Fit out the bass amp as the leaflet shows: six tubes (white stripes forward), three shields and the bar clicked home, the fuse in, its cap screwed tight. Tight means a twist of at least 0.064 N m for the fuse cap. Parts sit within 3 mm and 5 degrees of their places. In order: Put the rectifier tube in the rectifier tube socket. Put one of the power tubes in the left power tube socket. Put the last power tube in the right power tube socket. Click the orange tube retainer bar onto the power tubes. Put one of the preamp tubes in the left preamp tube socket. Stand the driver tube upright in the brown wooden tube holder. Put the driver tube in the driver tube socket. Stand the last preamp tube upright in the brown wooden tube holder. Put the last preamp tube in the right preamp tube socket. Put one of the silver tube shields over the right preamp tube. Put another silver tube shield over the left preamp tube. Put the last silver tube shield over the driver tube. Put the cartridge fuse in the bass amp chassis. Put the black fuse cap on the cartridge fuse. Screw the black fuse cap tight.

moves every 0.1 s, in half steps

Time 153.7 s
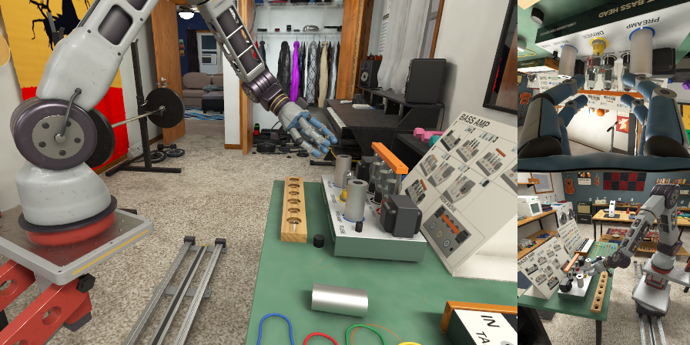C520 R543549444568560458546510588052t518466647i518535647m482535647r482466647e451443429

R496484398511498538500
R502492394511498538500
R505500391510498537500
R507506390510496537500
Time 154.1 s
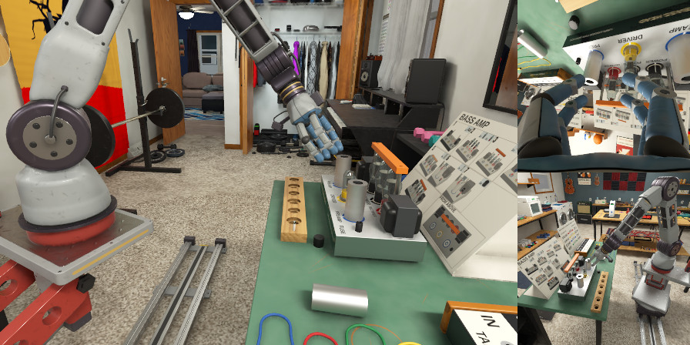C520 R543548423550579464541515590052t518466647i518535647m482535647r482466647e448436413

R508512389510496537500
R511518390510496535500
R512524392510498535500
R510528393510498535500
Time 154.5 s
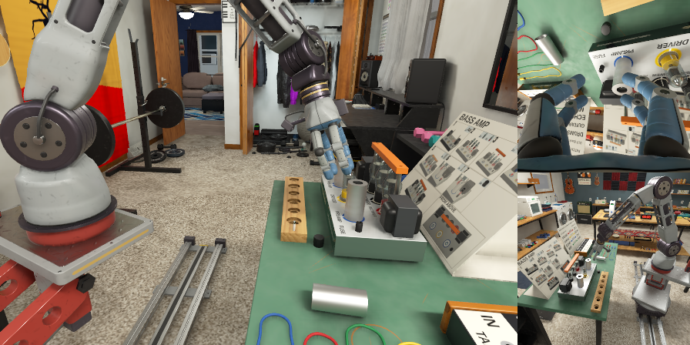C520 R544551401530591472535517592052t518466647i518535647m482535647r482466647e452437402

R508534396510496535500
R507538396510496535500
R507544398510496537500
R503548399510496537500
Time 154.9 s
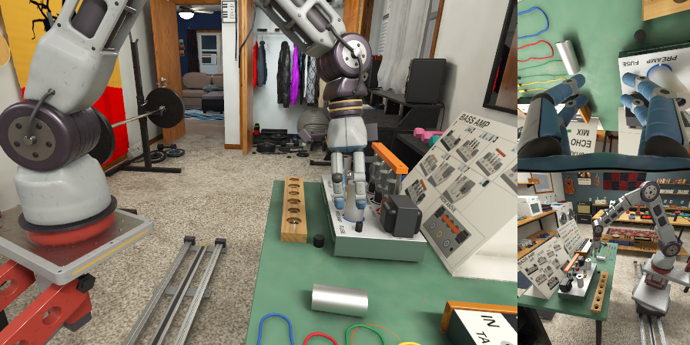C520 R545559380508597479528518594052t518466647i518535647m482535647r482466647e464443392

R500552403510496537500
R497556406510496535500
R493560413510496535500
R490558423509496533500
